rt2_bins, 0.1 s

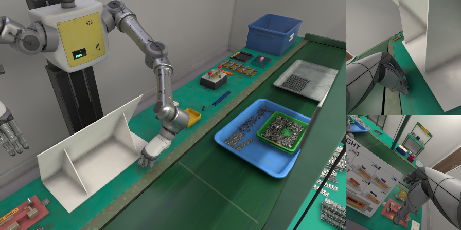R 493 -502 1049, 0 0 -100, 100 0 0, 104, tips 9 -10 133, 25 112 135, 7 113 135, -11 113 131. L 685 -156 768, -16 -14 -98, -4 99 -13, 1, tips 18 -38 122, 19 -64 124, 7 -47 73, -11 -44 65. Base. Camera 1193 -588 1552, -51 59 -62, 76 65 0

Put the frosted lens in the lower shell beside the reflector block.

0 128 128 128 128 128 128 0 128 128 128 128 128 128 128 128 128 128 128 128 129 128 131 128 128 128 255 128 128 128 128 128 128 128 128 128 128 128 128 128 128 128
